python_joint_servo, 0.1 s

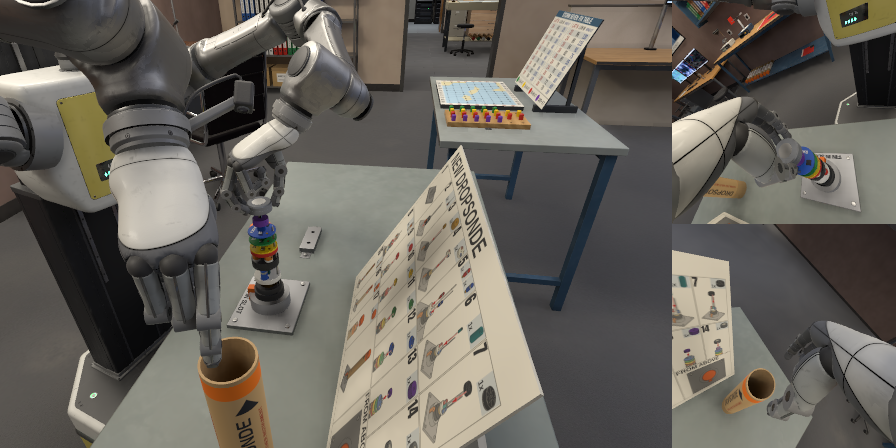R joints 125 67 -124 76 -86 70 -107, 711 -384 313, 0 0 -100, 70 -71 0, 48, tips 11 7 134, 16 95 135, 7 47 80, -11 43 71. L joints 113 34 -110 77 -16 68 85, 542 -74 239, -1 1 -100, 68 74 1, 36, tips 14 -25 134, 26 -77 136, 7 -78 135, -12 -46 60. Torso joints 597. Base. Camera 933 -574 566, -37 77 -52, 90 43 -1
right.servo_j([2.183, 1.165, -2.168, 1.328, -1.509, 1.214, -1.868])
right.gripper.move(0.048)
right.move_thumb(0.011, 0.007, 0.134)
right.move_index(0.016, 0.095, 0.135)
right.move_middle(0.007, 0.047, 0.080)
right.move_ring(-0.011, 0.043, 0.071)
left.servo_j([1.971, 0.591, -1.923, 1.338, -0.273, 1.195, 1.483])
left.gripper.move(0.036)
left.move_thumb(0.014, -0.025, 0.134)
left.move_index(0.026, -0.077, 0.136)
left.move_middle(0.007, -0.078, 0.135)
left.move_ring(-0.012, -0.046, 0.060)
torso.move(0.597)
base.move(0.000, 0.000, 0.000)

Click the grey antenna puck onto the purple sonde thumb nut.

right.move_middle(0.006, 0.047, 0.080)
left.servo_j([1.967, 0.586, -1.925, 1.336, -0.273, 1.197, 1.484])
left.gripper.move(0.021)
left.move_thumb(0.014, -0.046, 0.128)
left.move_index(0.025, -0.066, 0.133)
left.move_middle(0.006, -0.067, 0.132)
left.move_ring(-0.011, -0.046, 0.060)
